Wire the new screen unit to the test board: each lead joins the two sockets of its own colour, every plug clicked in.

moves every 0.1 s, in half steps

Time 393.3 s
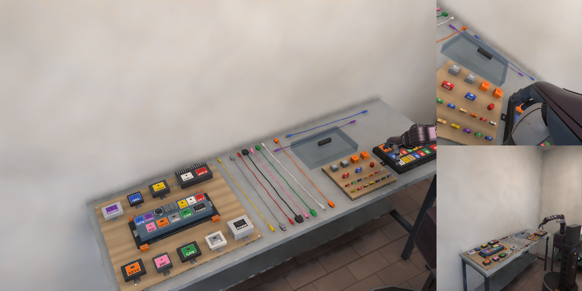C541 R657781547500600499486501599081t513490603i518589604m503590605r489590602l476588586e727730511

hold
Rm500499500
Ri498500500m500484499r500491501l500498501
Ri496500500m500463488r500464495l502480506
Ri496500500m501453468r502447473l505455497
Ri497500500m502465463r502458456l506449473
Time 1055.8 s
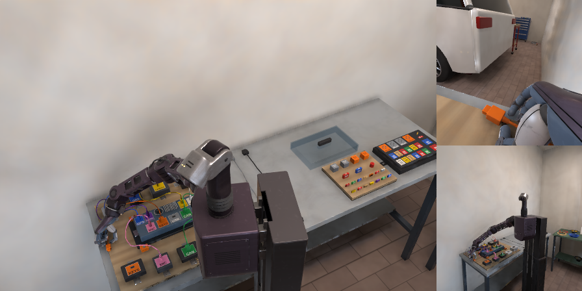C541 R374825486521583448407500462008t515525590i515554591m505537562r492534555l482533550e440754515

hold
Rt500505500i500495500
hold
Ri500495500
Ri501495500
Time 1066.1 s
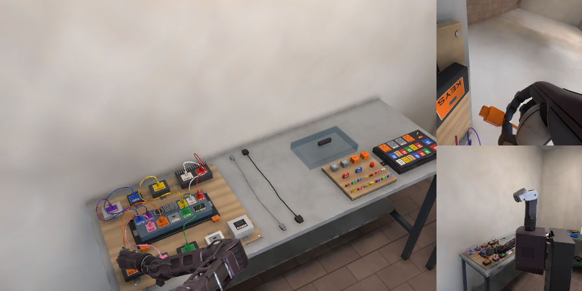C541 R402798457470540587405492471000t514531591i518543592m506538553r492536547l482535543e493747415

R503502503
hold
hold
hold
R498520506499502504500
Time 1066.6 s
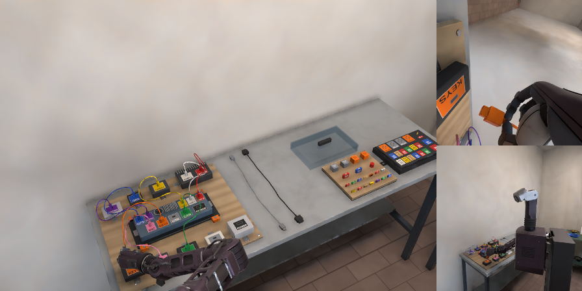C541 R402798458470540587405491471000t514531591i518543592m506538553r492536547l482535543e493747415

R494540511498504508500
R492552512497506510500
R492546512497506510500
R496530507
R501514504
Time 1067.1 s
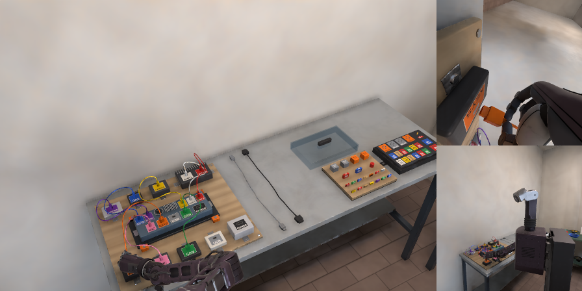C541 R401808460471540587404485475000t514531591i518543592m506538553r492536547l482535543e489757411

hold
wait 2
R500502500
R500506500
R500510500
R503512499
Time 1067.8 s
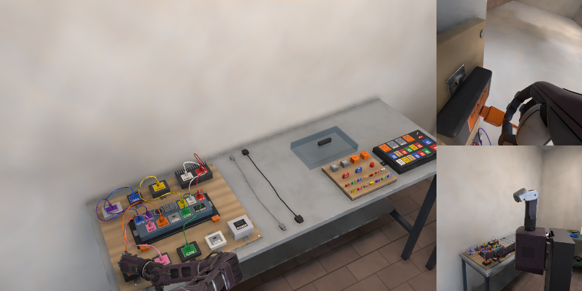C541 R401809460471540587404485475000t514531591i518543592m506538553r492536547l482535543e489758411

R504508495
R505504491
R507502490t502508496i500493495
R508504488t502509495i500492494
R507506490t503511495i501491494
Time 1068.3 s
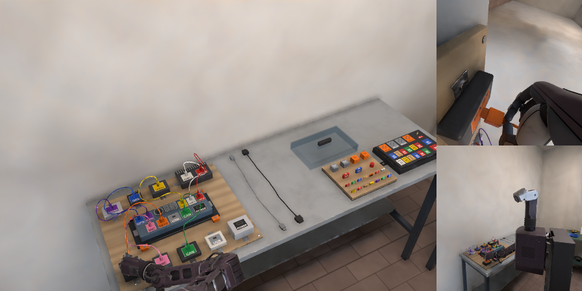C541 R402809459471540587404485475000t513531591i516544592m506538553r492536547l482535543e490758410

R507506490t503512493i502490493
R504506493t504513493i503489493
Ri503488492
hold
hold
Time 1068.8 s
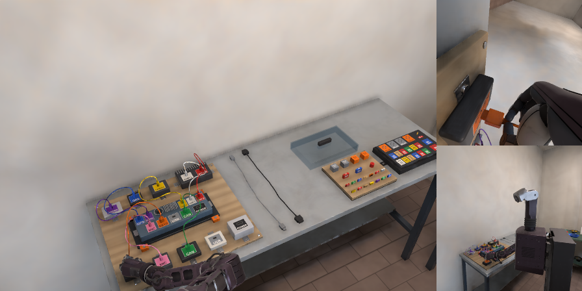C541 R402810457471540587404485475000t512531591i516544592m506538553r492536547l482535543e491757410

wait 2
R503512499499500502500
R504518499501500504500
R504524499
R503528499
hold
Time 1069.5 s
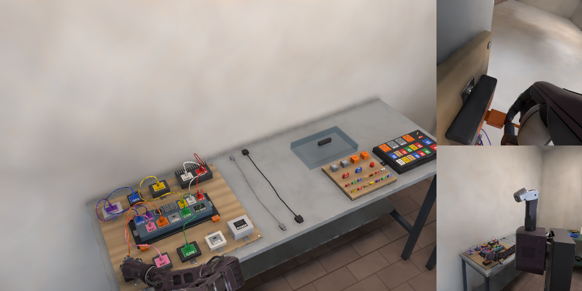C541 R402811457470538588405482475000t510531591i516544592m506538553r492536547l482535543e490760409

hold
hold
R502506501
R502502501t505509495i502492494m500500502r500500501l500500501
R501500503t504501498i500501498m500499503r500499503l501499504
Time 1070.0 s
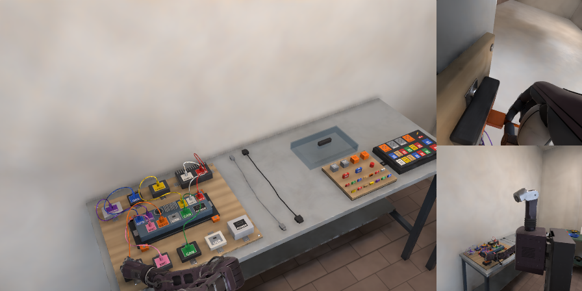C541 R402812457470539587405483475000t511531591i516544592m506538553r492536547l482535543e490760409

Rt504496500i499508500m500499508r500499505l501498505
Rt503495500i499508500m500499505r500499504l500499505
Rt502495500i499507500
Ri500503500m500500502r500500502
Rt502497501m500500503l500500501
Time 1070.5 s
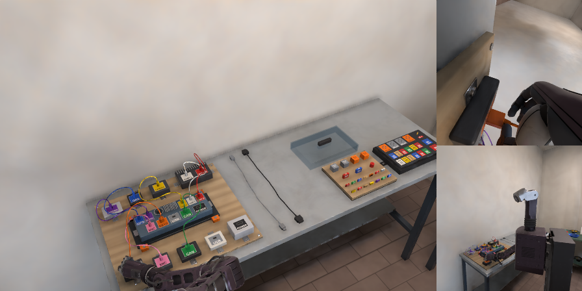C541 R402812457470539587405483475006t514526590i515553591m506536560r492534553l482533549e490759409

Ri500499500r500500502
hold
R503500497
R507492483t501499501r500499501
R513480466
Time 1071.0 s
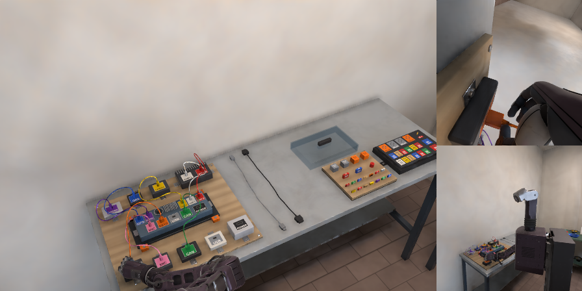C541 R403811456470539587405483475007t515525591i515552591m506536562r492534555l482533550e491759409

R514462464t500501500
R511446472
R507422485t499501499
R504406495t499501500
R500408500
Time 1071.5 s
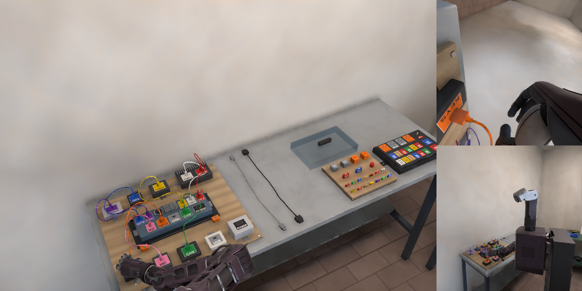C541 R405796450470539587405483475006t515526590i515552591m506536562r492534555l482533550e497747412

R499426502
R499456502
hold
hold
hold
hold
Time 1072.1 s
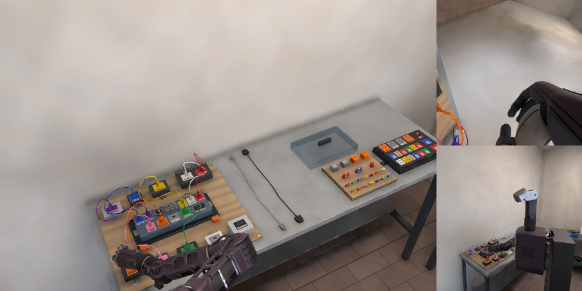C541 R405786450470539587405483475005t515526591i515552591m506536562r492534555l482533550e499740414

R502500501
B500499500
B501496499
B501491497
B502486496
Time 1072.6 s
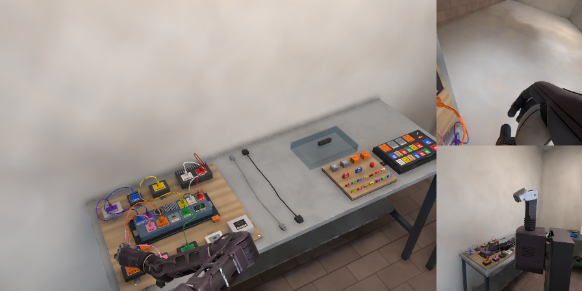C541 R407785452471539587404483476005t515526591i515552591m506536562r492534555l482533550e501739415

B503482494
B504478493
B504473492
R501500498 B505469491
B505466489
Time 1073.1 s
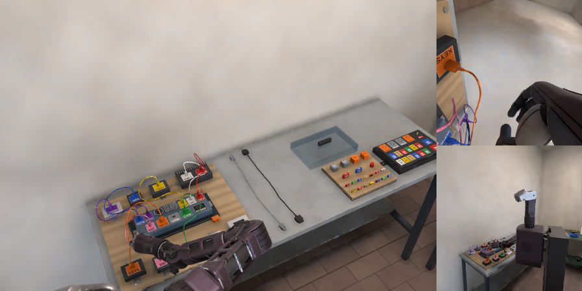C541 R419786465473539588404483478005t515526591i515552591m506536562r492534555l482533550e510739424

B506462487
B507458486
B507455486
B507452485
B508449484
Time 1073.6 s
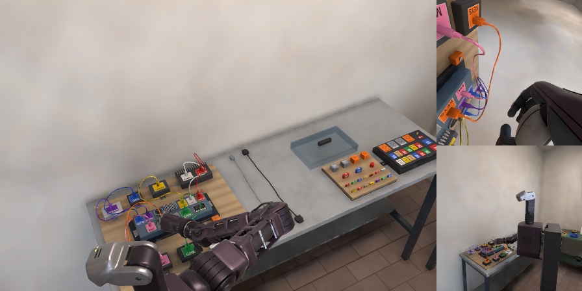C541 R441786487478539589403483484005t515526591i515552591m506536562r492534555l482533550e529740440

B508446483
B508443482
B509442482
B509441481
B509439481
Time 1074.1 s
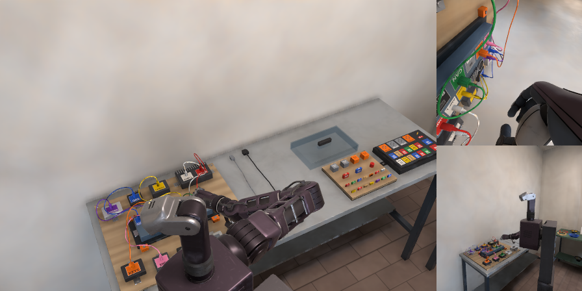C541 R470786513484539591402483490005t515526591i515552591m506536562r492534555l482533550e554740460

B509437480
B510436480
B510435479
B510435479
B509436480
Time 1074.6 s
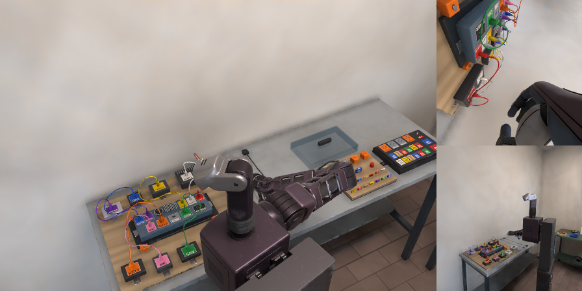C541 R505786540491539592401483498005t515526591i515552591m506536562r492534555l482533550e585740480

B509437481
B509438481
B509439480
B509439480
B509442482
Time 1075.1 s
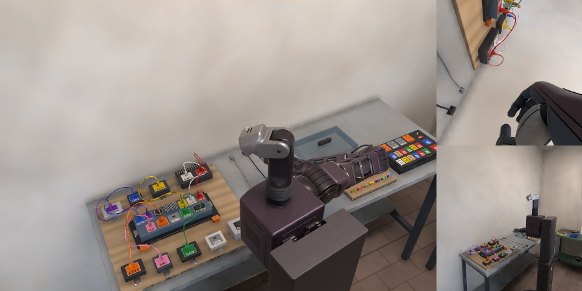C541 R541786563498539592402483505005t515526591i515552591m506536562r492534555l482533550e616740498

B509444483
B508446483
B507449484
B507452485
B507455486
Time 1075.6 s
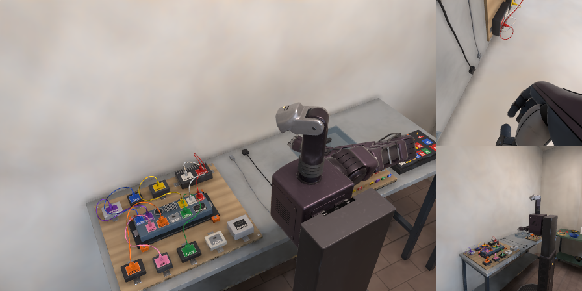C541 R572786580504539592402483511005t515526591i515552591m506536562r492534555l482533550e643740511

B507458486
B506462488
B505466489
B505469490
B504474492
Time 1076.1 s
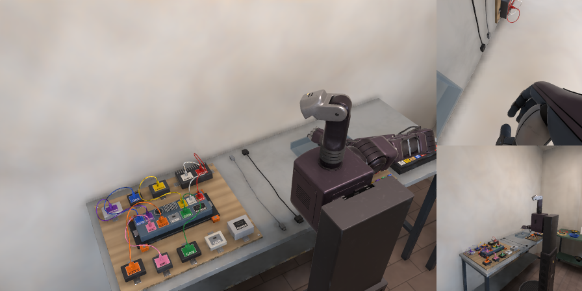C541 R592786590507539592403483515005t515526591i515552591m506536562r492534555l482533550e663740519

B504478493
B503483494
B502487496
B501491498
hold
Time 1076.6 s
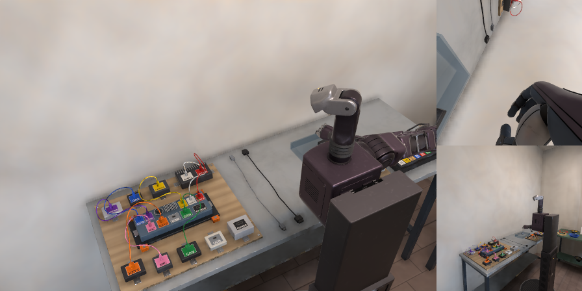C541 R602786595509539592403483517005t515526591i515552591m506536562r492534555l482533550e672740522

hold
hold
hold
hold
R487504483490496499500t500498500i500502500
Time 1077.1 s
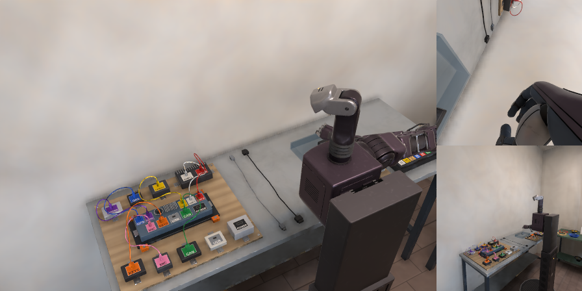C541 R602786595509540591403483517006t515526591i515552591m506536562r492534555l482533550e672740522

R474506464480494496500
R462506448470490495500
R456508442465488493500
R453510437463488492500
R451510436461488492500
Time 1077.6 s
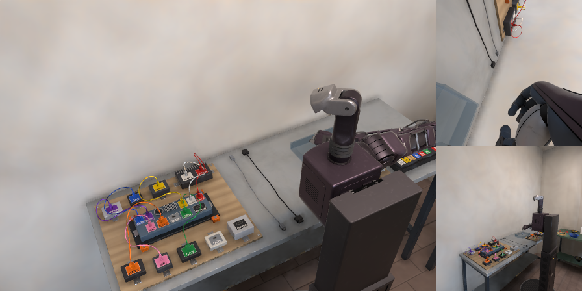C541 R592788581505562578401492512008t514525591i515554591m506537562r492534555l482533550e672737524

R451512436460488493500
R453512437460486493500
R453512437460486493500
R451512436461486492500
R451512436461486492500
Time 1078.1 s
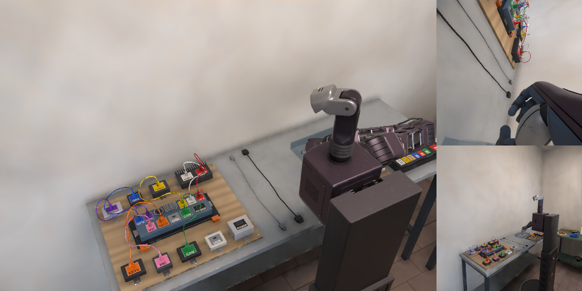C541 R581792565502584554400501502008t514525591i515554591m506537562r492534555l482533550e667739529

R451512436461488492500
R453514438460488493500
R453514438460488493500
R453514438460488493500
R451514436461488492500
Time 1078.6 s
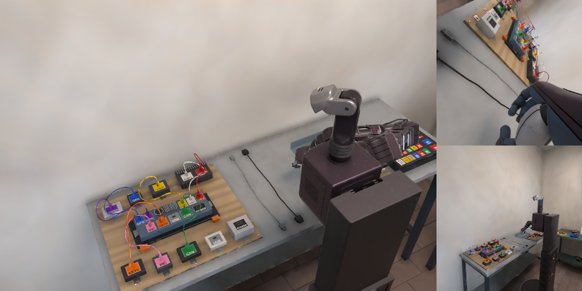C541 R569795549503597524401505490008t514525591i515554591m506537562r492534555l482533550e658745537

R451514436461488492500
R451514438461488492500
R451516438460488493500
R451516438460488493500
R453516438461486492500
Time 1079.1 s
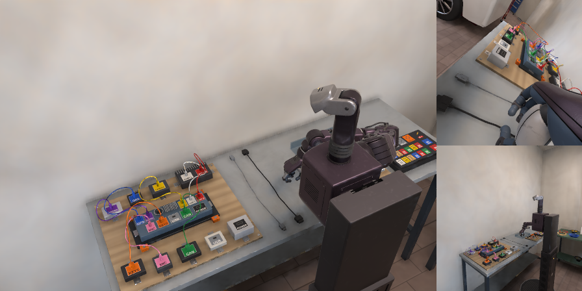C541 R558799533508599491403506478008t514525591i515554591m506537562r492534555l482533550e644753543

R453516438463486492500
R451516438463488492500
R451518438463488492500
R451518438460488493500
R452524440462488494500
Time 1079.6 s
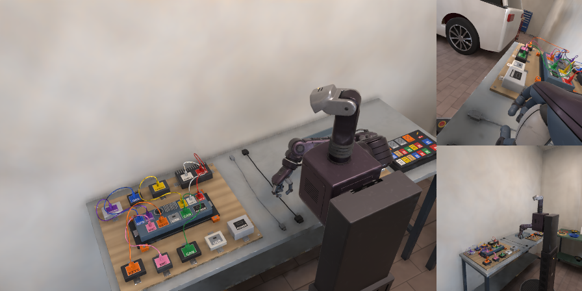C541 R546803517517591461406503466008t514525591i515554591m506537562r492534555l482533550e627762545

R458548447466490493500
R466572455475492494500e449542477
R479582472484496497500e466536476
R493574489
R501546498
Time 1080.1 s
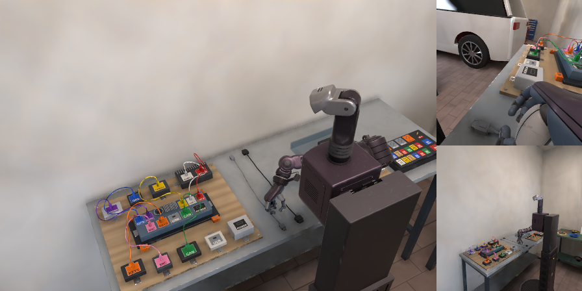C541 R541818509522582448408500461008t514525591i515554591m506537562r492534555l482533550e617771540

R500518500
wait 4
R498502499
hold
hold
hold
R502518486500496500500
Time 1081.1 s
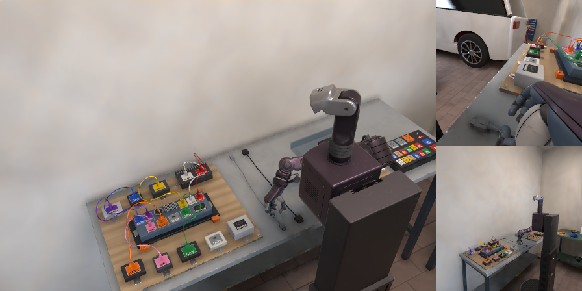C541 R541819509522583449408500461008t514525591i515554591m506537562r492534555l482533550e616772539

R504532476500490500500
R507540473
R507534477
R508530482500498500500
R504522487
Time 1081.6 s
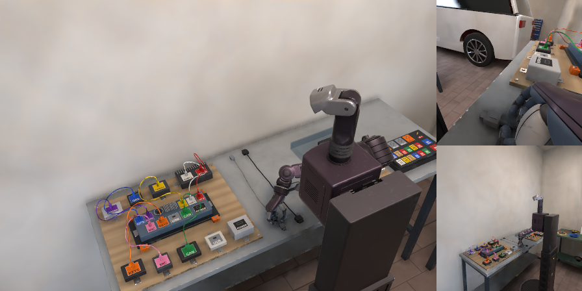C541 R543827504524583449410500457008t514525591i515554591m506537562r492534555l482533550e615775536

R502512492
hold
R501502498
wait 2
Rt500505500i500495500
hold
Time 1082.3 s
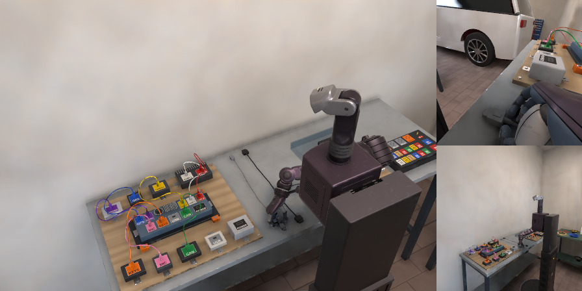C541 R543828503524583450410500456007t515525590i515553591m506537562r492534555l482533550e615776535

hold
Ri501495500
Ri501495500
Rt500502500i501495500
Rt500499500i500499500
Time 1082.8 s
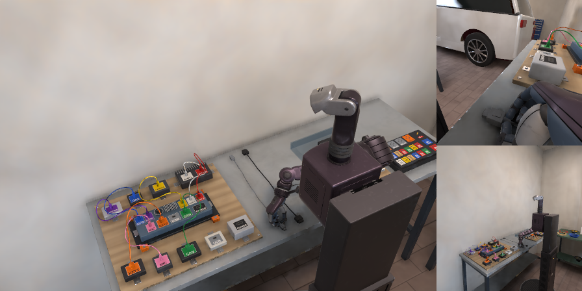C541 R543828503524583449410500456000t515530591i516546592m506537562r492534555l482533550e615776535

Rt500505498i500495497m500500499r500500499
Rt501510495i502491494m500500497r500500497l501500498
Ri502490494
Rt500506497i501494497m500500497
Rt500505498i501495498m500500497r500500498l500500498
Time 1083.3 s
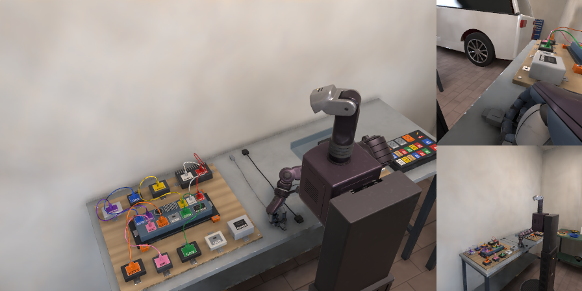C541 R543828503524583449410500456000t515530590i516545591m506537559r492533553l482533548e615776535

Rr500500498
Rm500500497r500500498l500500498
Ri501494497r500500498l500501498
R500498500
R500476500502500501500t500506497m500500498r500501498l500501498
R497450501
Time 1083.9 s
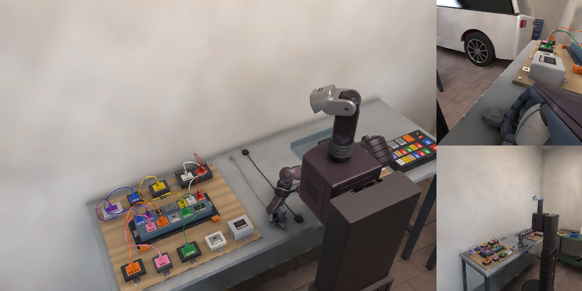C541 R543827503524583450410500456000t515530591i516545592m506537555r492534549l482534544e616775535

R496426505508498507500
R494410511515494513500t501507496i501493496m500501499r500501499l500501499
R493398515521490519500t501508496i502492495
R490390518525490521500t501510495i502491494
R489388520524490523500t501511495i502490494r499501499
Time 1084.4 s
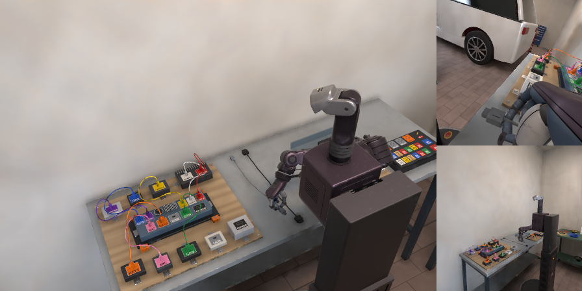C541 R541805506516592463413496452000t514530590i516545592m506538553r492535548l482535543e619767543

R489388520524490523500t501512494i502489494
R489388520526488523500t502512493i502489493m500500499
R489388520526488523500i502488493
R490388518526490523500e486438536
R490390518524490523500e489420541
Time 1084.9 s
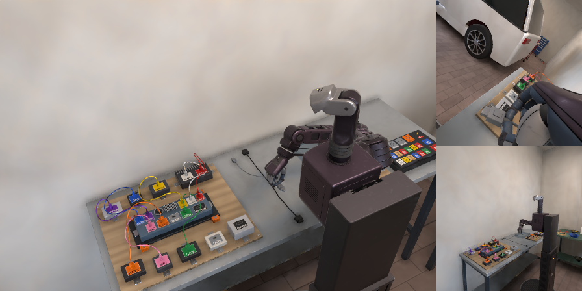C541 R538777512500599485419491443000t514531591i516544592m506538552r491536547l482535543e617754552

R489390520524490523500e490410539
R491390520525488521500e490412532
R491390520527490521500
R492390518526490523500e496414520
R490392518526490523500e499410516
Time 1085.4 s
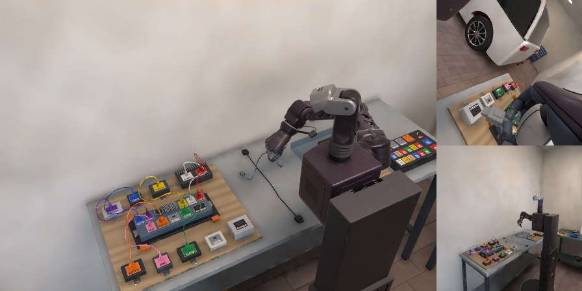C541 R536750518481598507426490434000t514531591i516544592m506538552r491536547l482535543e615733559

R489390520526488523500e503412511
R489390520526488523500e498426506
R489388520526490523500
R493390517523492520500e503422497
R493388515518494516500e502416492
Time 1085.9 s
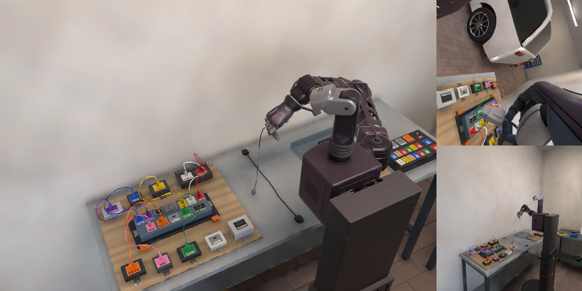C541 R533725523463590523433492426000t514531591i516544592m506538552r491536547l482535543e615713561

R496388507510496509500e504414489
R497392501e501414484
R498406499e505416478
R498426499e504434480
R498456499
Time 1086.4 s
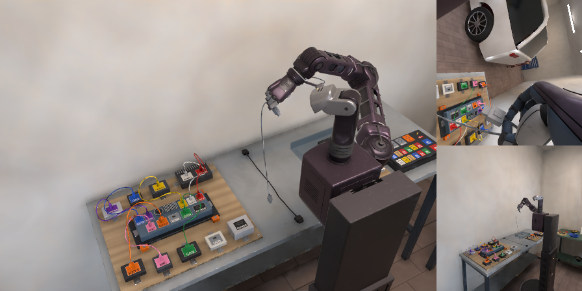C541 R533697525458586527436493424000t514531591i516544592m506538552r491536547l482535543e615693557

hold
Rt502511494i502490494
Rt501508496i501493496
Rt501506497i501495497
hold
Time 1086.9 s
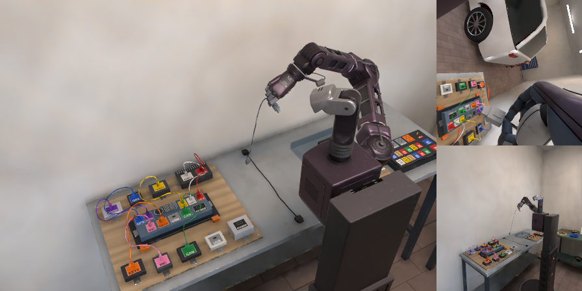C541 R532695525458586527436493424000t514530591i516544592m506538552r491536547l482535543e615692556

Ri501494497
R499502497
hold
hold
hold
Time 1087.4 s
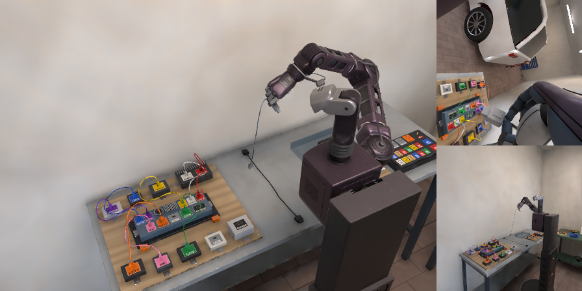C541 R532695525458586527436493424000t514530591i516544592m506538552r491536547l482535543e615692556

hold
hold
hold
hold
hold
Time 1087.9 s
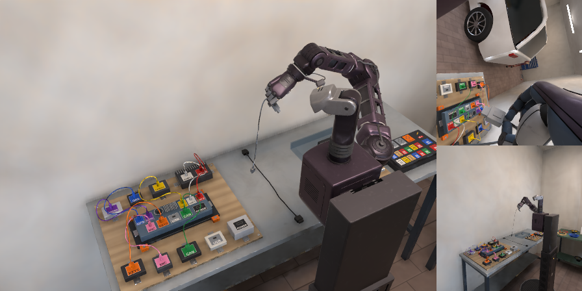C541 R532695525458586527436493424000t514530591i516544592m506538552r491536547l482535543e615692556

hold
hold
hold
B500505503
B500514508
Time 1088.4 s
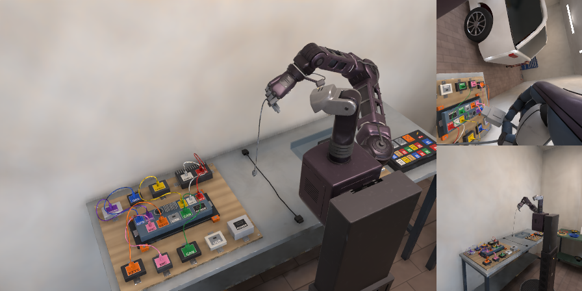C541 R532695525458586527436493424000t514530591i516544592m506538552r491536547l482535543e614692556

B500524514
B500533520
B500542525
B500550530
B499556533
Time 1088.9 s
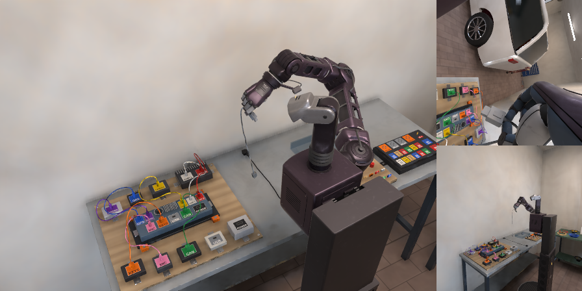C541 R509695512456586524442493419000t514530591i516544592m506538552r491536547l482535543e588691550

R495502496 B499561536
B499565538
B499568540
B498568541
B498569542
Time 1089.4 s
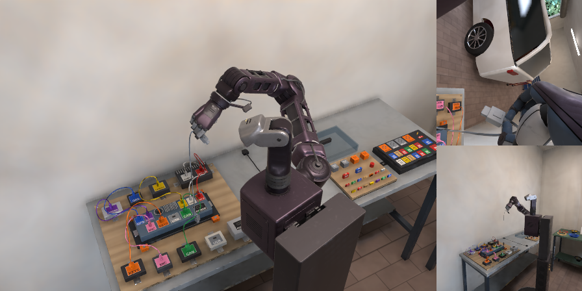C541 R469695485453586517454493411000t514530591i516544592m506538552r491536547l482535543e543692534

B498568541
B499565538
B499559535
B500552531
B500546528
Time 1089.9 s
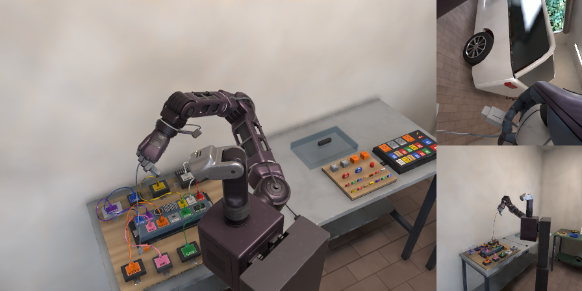C541 R436695454451587511467493406000t514530591i516544592m506538552r491536547l482535543e502692513

B500539523
B500529518
B500520512
B500510506
hold
